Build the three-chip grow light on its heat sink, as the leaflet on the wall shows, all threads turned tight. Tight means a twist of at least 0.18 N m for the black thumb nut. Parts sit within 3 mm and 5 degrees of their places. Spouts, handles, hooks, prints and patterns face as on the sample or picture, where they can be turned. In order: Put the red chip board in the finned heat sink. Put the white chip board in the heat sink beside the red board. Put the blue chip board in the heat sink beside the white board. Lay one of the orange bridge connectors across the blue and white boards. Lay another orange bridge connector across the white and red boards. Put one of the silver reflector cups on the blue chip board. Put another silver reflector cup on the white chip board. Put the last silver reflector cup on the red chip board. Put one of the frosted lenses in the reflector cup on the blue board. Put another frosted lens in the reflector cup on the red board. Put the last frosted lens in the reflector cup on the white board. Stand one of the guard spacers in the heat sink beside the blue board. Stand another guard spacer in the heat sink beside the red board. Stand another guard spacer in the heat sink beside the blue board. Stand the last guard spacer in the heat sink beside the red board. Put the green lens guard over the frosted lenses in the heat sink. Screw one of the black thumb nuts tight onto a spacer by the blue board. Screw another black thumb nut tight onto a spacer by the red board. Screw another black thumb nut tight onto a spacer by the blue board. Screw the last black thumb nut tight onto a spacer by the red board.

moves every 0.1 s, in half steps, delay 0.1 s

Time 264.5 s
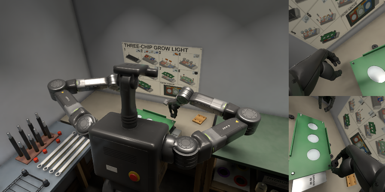C533 R532690487500600500463500593014t515527625i515564626m507546563r489543555l478542551e604648417 L461686527500600500460500409018t515470625i524437626m506437625r490460566l479461560e375632480

hold
hold
R501504498
R501512498e501500498
R501520496
R501522496498500499500t502513497
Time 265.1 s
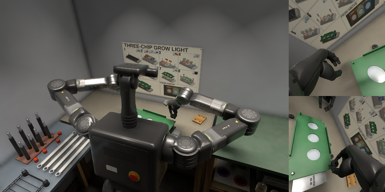C533 R532691488500600500463500593014t515527625i515564626m507546563r489543555l478542551e604648417 L461686527500600500460500408018t515470625i524437626m506437625r490460566l479461560e375631480

R501520498
R500514500
R501510498
R501508498
R501506498
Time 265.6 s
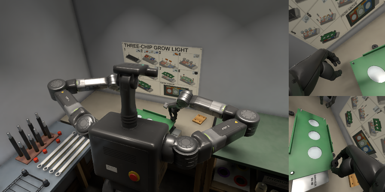C533 R532696488500600499463501593013t516527625i515564626m507546563r489543555l478542551e604650417 L461686527500600500460500408018t515470625i524437626m506437625r490460566l479461560e375631480

R501504498
hold
hold
hold
R501502498t501511497i501489497
R501504498502500501500t501510497i501490497
